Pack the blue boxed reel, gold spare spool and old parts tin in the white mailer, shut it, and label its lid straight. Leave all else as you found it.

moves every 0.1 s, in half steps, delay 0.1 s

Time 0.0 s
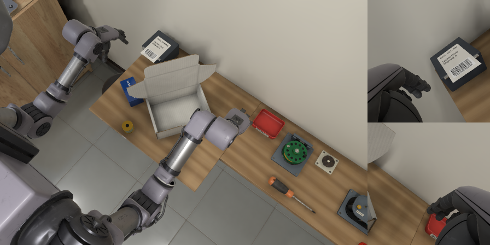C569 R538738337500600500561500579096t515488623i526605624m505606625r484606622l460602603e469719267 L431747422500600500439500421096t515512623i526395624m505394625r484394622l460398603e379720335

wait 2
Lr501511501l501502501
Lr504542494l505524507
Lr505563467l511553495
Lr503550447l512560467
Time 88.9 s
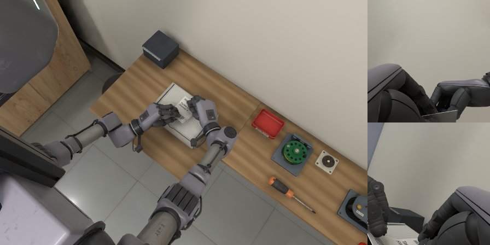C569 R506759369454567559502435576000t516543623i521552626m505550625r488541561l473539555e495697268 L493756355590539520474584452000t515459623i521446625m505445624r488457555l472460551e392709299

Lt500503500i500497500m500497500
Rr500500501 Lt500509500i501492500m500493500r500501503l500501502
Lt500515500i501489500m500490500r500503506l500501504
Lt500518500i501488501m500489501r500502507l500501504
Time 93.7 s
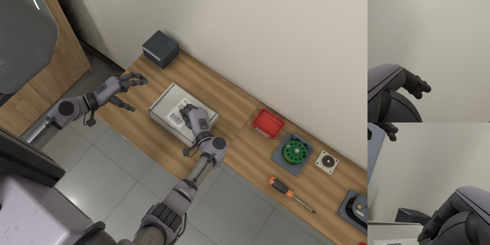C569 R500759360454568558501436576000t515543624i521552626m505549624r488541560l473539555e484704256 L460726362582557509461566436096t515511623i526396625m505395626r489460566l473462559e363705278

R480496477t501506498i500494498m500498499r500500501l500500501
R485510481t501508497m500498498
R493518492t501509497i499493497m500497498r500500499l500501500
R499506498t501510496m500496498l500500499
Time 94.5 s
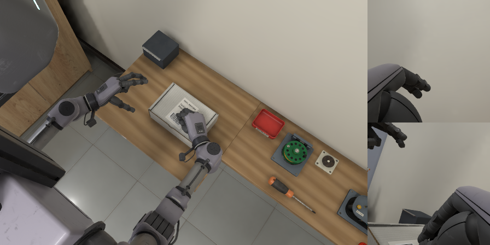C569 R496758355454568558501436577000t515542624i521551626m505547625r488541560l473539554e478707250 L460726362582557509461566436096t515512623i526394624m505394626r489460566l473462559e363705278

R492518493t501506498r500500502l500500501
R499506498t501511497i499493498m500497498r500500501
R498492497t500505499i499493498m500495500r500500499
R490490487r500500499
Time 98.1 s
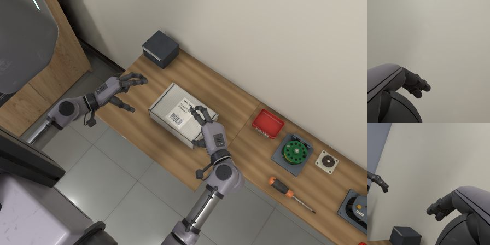C569 R509729335454568558501436577096t515488623i526604625m505606625r489540566l473537559e482709227 L460726362582557509461566436096t515512623i526394624m505394626r489460566l473462559e363705278

hold
hold
hold
hold
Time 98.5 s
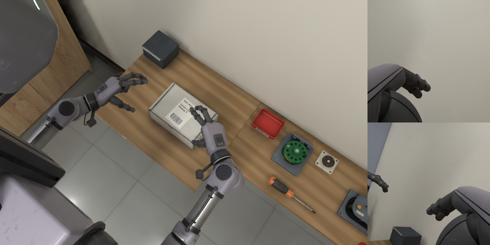C569 R509729335454568558501436577096t515488623i526604625m505606625r489540566l473537559e482709227 L460726362582557509461566436096t515512623i526394624m505394626r489460566l473462559e363705278

hold
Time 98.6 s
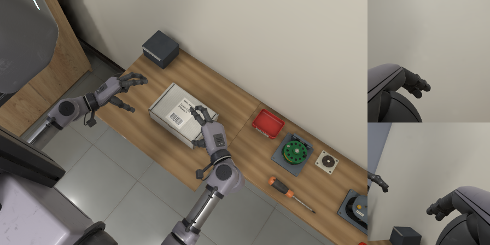C569 R509729335454568558501436577096t515488623i526604625m505606625r489540566l473537559e482709227 L460726362582557509461566436096t515512623i526394624m505394626r489460566l473462559e363705278

hold
hold
hold
hold
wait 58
done
